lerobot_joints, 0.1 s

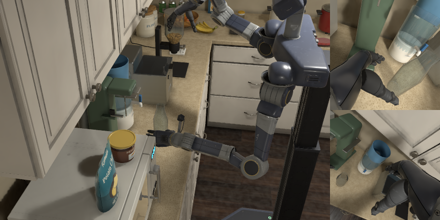R joints 32 107 -43 86 71 -115 46, 495 -154 1476, 0 0 -100, 100 0 0, 96, tips 15 -12 123, 21 106 124, 4 106 125, -13 107 122, -28 104 102. L joints 62 29 -87 82 68 -23 28, 558 70 1038, 18 -85 -50, -98 -20 0, 96, tips 15 12 123, 21 -106 124, 4 -106 125, -12 -107 122, -28 -104 102. Torso joints 782. Camera 274 1506 2177, 15 -81 -57, -98 -18 -1
{"right_j1.pos": 31.6, "right_j2.pos": 106.5, "right_j3.pos": -43.1, "right_j4.pos": 85.6, "right_j5.pos": 70.7, "right_j6.pos": -115.4, "right_j7.pos": 46.1, "right_grip.pos": 100, "right_thumb_x.pos": 14.9, "right_thumb_y.pos": -12.0, "right_thumb_z.pos": 123.1, "right_index_x.pos": 21.1, "right_index_y.pos": 105.6, "right_index_z.pos": 124.2, "right_middle_x.pos": 3.9, "right_middle_y.pos": 106.3, "right_middle_z.pos": 125.3, "right_ring_x.pos": -12.6, "right_ring_y.pos": 106.7, "right_ring_z.pos": 121.6, "right_little_x.pos": -28.2, "right_little_y.pos": 104.3, "right_little_z.pos": 102.2, "left_j1.pos": 62.3, "left_j2.pos": 29.2, "left_j3.pos": -87.1, "left_j4.pos": 82.3, "left_j5.pos": 68.1, "left_j6.pos": -23.5, "left_j7.pos": 28.0, "left_grip.pos": 100, "left_thumb_x.pos": 15.1, "left_thumb_y.pos": 12.0, "left_thumb_z.pos": 123.1, "left_index_x.pos": 21.1, "left_index_y.pos": -105.7, "left_index_z.pos": 124.2, "left_middle_x.pos": 4.0, "left_middle_y.pos": -106.2, "left_middle_z.pos": 125.3, "left_ring_x.pos": -12.5, "left_ring_y.pos": -106.9, "left_ring_z.pos": 121.5, "left_little_x.pos": -28.1, "left_little_y.pos": -104.4, "left_little_z.pos": 102.2, "t1.pos": 781.6}

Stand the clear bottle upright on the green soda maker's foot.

{"right_j1.pos": 31.6, "right_j2.pos": 106.5, "right_j3.pos": -43.1, "right_j4.pos": 85.6, "right_j5.pos": 70.7, "right_j6.pos": -115.4, "right_j7.pos": 46.0, "right_grip.pos": 100, "right_thumb_x.pos": 14.9, "right_thumb_y.pos": -12.0, "right_thumb_z.pos": 123.1, "right_index_x.pos": 21.1, "right_index_y.pos": 105.6, "right_index_z.pos": 124.3, "right_middle_x.pos": 3.9, "right_middle_y.pos": 106.3, "right_middle_z.pos": 125.3, "right_ring_x.pos": -12.6, "right_ring_y.pos": 106.7, "right_ring_z.pos": 121.6, "right_little_x.pos": -28.2, "right_little_y.pos": 104.3, "right_little_z.pos": 102.2, "left_j1.pos": 60.7, "left_j2.pos": 28.7, "left_j3.pos": -86.3, "left_j4.pos": 81.7, "left_j5.pos": 66.6, "left_j6.pos": -22.9, "left_j7.pos": 29.0, "left_grip.pos": 100, "left_thumb_x.pos": 15.1, "left_thumb_y.pos": 12.0, "left_thumb_z.pos": 123.1, "left_index_x.pos": 21.1, "left_index_y.pos": -105.7, "left_index_z.pos": 124.2, "left_middle_x.pos": 4.0, "left_middle_y.pos": -106.2, "left_middle_z.pos": 125.3, "left_ring_x.pos": -12.5, "left_ring_y.pos": -106.9, "left_ring_z.pos": 121.5, "left_little_x.pos": -28.1, "left_little_y.pos": -104.4, "left_little_z.pos": 102.2, "t1.pos": 781.6}
